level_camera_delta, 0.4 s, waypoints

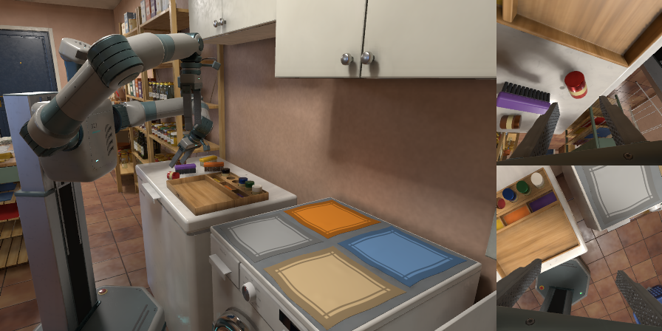R -190 158 1109, 0 100 0, -6 0 -100, 128. L -350 411 1523, -57 76 29, -46 -1 -89, 69. Base. Camera 505, 0 27 96, 100 0 0

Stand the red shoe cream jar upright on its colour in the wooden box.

R500500500500500500500 L496535504500498500497 B500500500
